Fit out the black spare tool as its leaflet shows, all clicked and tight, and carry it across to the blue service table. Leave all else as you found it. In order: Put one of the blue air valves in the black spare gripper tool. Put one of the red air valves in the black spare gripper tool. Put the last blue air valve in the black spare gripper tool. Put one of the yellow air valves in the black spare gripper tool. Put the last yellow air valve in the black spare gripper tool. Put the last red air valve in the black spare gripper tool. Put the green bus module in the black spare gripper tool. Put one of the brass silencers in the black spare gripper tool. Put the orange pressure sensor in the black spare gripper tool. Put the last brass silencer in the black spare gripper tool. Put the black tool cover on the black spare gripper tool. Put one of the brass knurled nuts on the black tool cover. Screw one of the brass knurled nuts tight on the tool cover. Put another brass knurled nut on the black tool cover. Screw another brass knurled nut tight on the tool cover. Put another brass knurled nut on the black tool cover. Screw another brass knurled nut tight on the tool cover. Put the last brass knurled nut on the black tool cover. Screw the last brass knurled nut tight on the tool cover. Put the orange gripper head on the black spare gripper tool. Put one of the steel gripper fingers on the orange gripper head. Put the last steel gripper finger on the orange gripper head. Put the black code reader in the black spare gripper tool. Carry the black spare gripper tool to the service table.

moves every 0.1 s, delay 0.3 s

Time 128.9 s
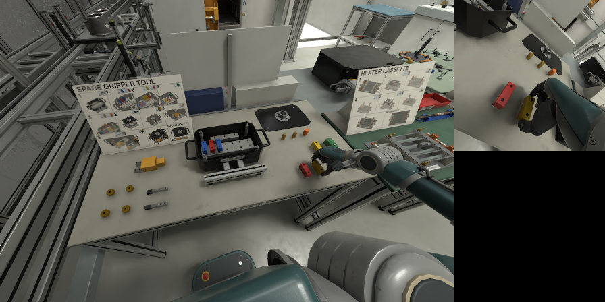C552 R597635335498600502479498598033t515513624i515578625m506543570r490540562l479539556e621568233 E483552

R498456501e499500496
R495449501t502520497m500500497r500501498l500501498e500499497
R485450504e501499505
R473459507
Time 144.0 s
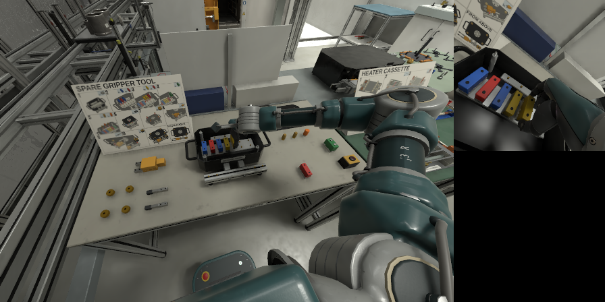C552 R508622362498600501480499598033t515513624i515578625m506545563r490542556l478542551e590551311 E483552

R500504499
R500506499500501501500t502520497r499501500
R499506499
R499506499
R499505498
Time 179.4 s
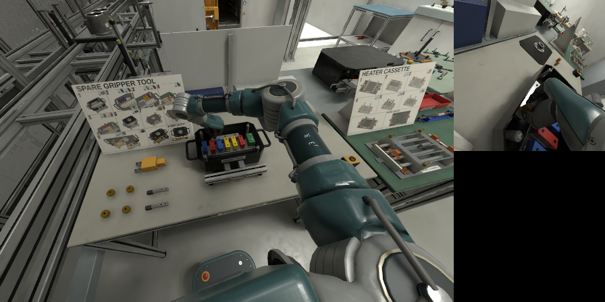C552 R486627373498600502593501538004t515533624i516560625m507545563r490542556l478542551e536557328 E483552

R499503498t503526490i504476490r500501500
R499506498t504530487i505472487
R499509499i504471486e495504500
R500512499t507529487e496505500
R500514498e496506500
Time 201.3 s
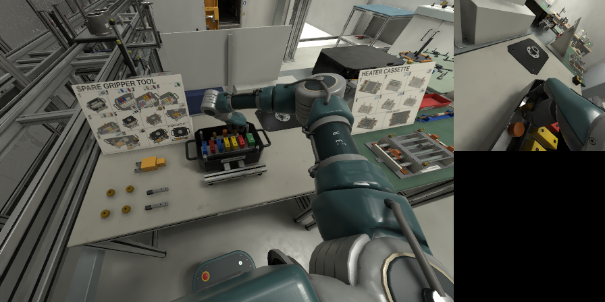C552 R510626379499600503593500538004t515534624i515561625m507545563r490543556l478542551e555553327 E483552

R500514498
R500515499
R500515499
R500514499
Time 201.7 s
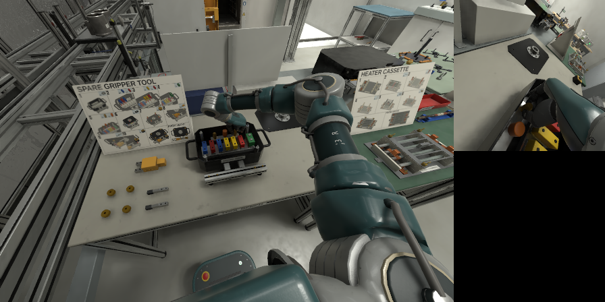C552 R510627379499600504593500538003t515535624i516561625m507545563r490543556l478542551e554553328 E483552

R500510499
R500506499
R500505499
hold
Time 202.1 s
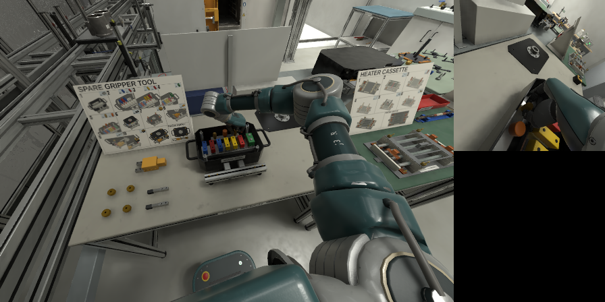C552 R510628380499600504593499538003t515535624i516561625m507545563r490543556l478542551e554554329 E483552

hold
R500504499t502516494i503484494
R500503499t499500500i500499500
R500501499t500499500i500501500
R500499498t500499500i500501500
R500497498t501499500i500502500
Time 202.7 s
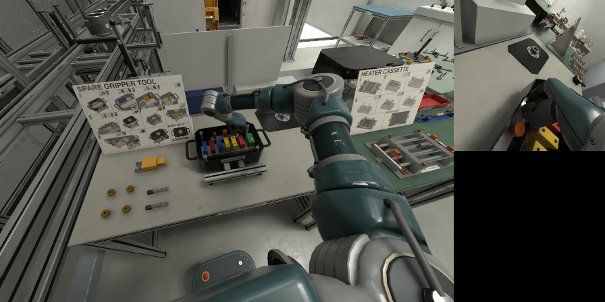C552 R510627379499600503593500538004t514534624i516561625m507545563r490543556l478542551e554553328 E483552

R500495498t501498500i500502500
R500494498t501493500i500506500m500500502r500498504l500499503
R499492498i500504500m500499507r500499503
R499487499m500499509r500498507l501498506
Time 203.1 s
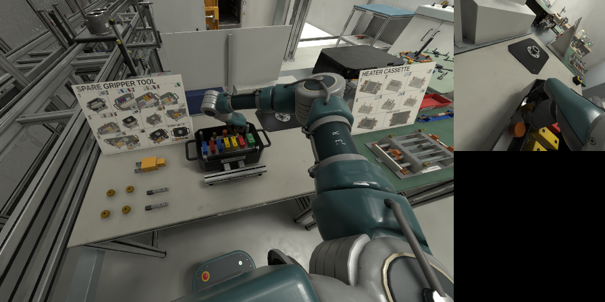C552 R510627378499600503593500538008t514531624i515564625m507545563r490543556l478542551e555553327 E483552

R499480499t500499500r500499504
R499472499m500500504r500500504l500500503
R500467499r500500502l500500502e503482498
R500467499m499500502r500500502
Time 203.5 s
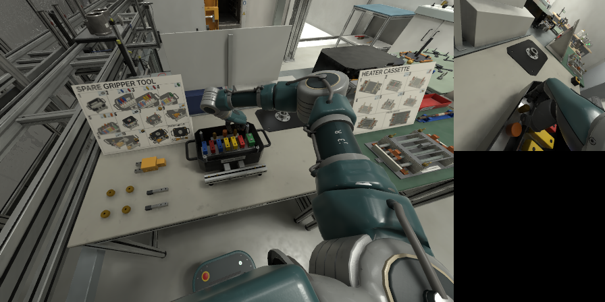C552 R510623378499600503593500538016t515525624i515568625m507543571r490541561l479540556e555551327 E483552

R500472499
R499484499m500500501r500499501l500500501
R499494499r500499501
hold
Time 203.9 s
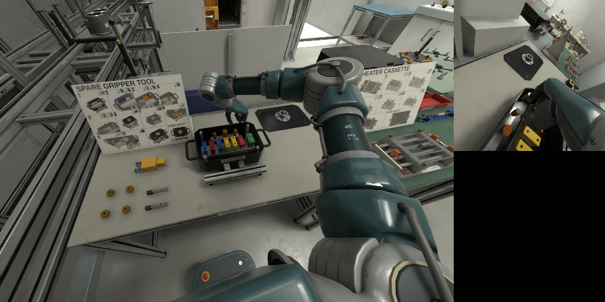C552 R510610378499600503592500538015t515525624i516568625m506543574r490541564l478539559e557545326 E483552

Rr500500501
hold
Rt500496501i500506501m499500504
Rt500485502i501517502m499504521
Rt500472501i505529501m498526542
Rt500469498i504527499m498549543
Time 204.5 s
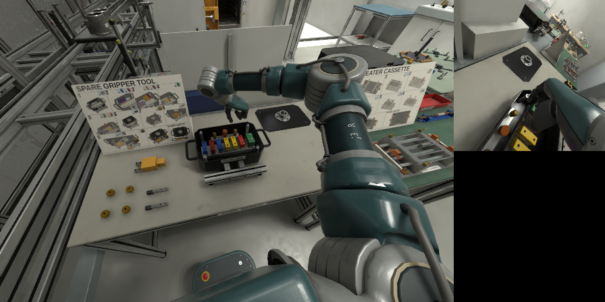C552 R510608378499600503592500538015t515525624i516568625m506543574r490540566l478539559e557543326 E483552

Rt500477496i506519496m500556526
Rt500489497i505509497m502535507
Rm502518501
hold
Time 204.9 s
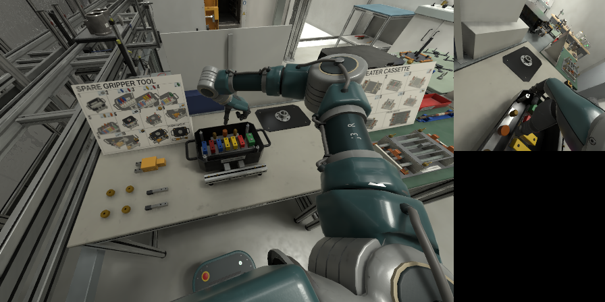C552 R510608378499600503592500538079t515495625i520600626m504578622r490540566l478539559e557543326 E483552

hold
hold
Ri500504499
hold
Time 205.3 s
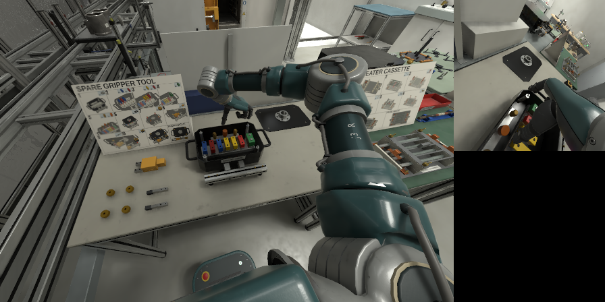C552 R510608378499600503592500538096t515488623i524602626m506606626r490540566l478539559e557543326 E483552

R505499502500498500500t500510502i500497500m500495500
R518499510500495500500t500515502i500489501m500489500
R532499519500491500500t500515501i500487501m500489500
R543500525500488500500t500510500i500489500m500489500e530498491
R547500528500487500500t500502500i500492500m500489500
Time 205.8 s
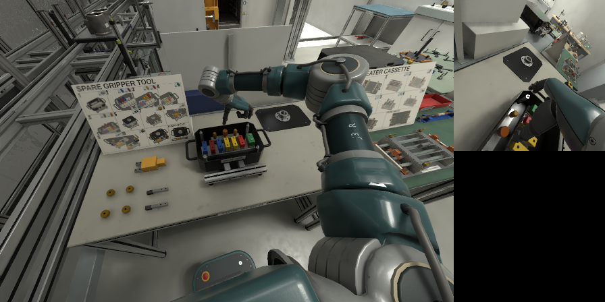C552 R512608379499600503592500540094t515493624i524601625m506603626r490540566l478539559e558543326 E483552

R548499529500486500500t500503500i500497500m500495500
R548499528500486500500i500498500m500496500
R548499528501486499500t500507500r500500499e525504489
R548500529501486499500t500499500i500501500r499500500e521504490
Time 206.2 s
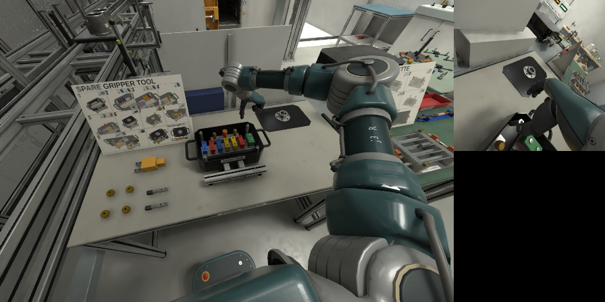C552 R529608390498600502584500554068t515505625i524587626m506588626r490540566l478539559e569543322 E483552

R548499529500486500500t500504500i500498500m500497500r500500499e518503490
R548499529500487500500t501514499i499492500m500491499r500500498l501500498
R548499529501487500500t500499500i500501500m500499500r501500500l501500500
R547502529501486500500i500502500m500503500r500500501
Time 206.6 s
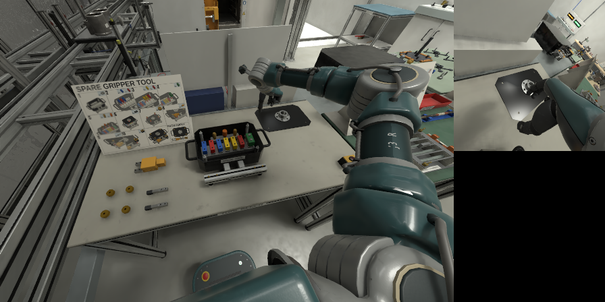C552 R549608403499600502571500570063t515508625i524587626m506586626r490540566l478539559e579544318 E483552

R547506528501485500500
R541516524501487500500
R530530518501491500500
R517537510501495500500e486521509
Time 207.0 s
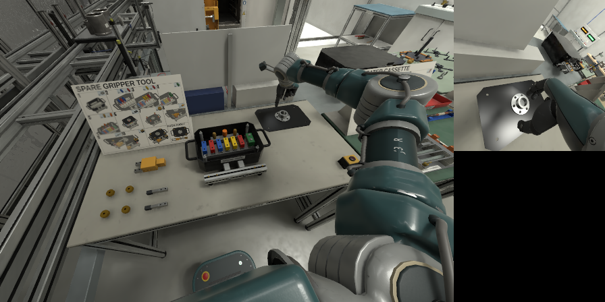C552 R568608415498600501557500583060t515510625i523586626m506584626r490540566l479539559e584547315 E483552

R506534503
R500522500
R498512498
R499504498
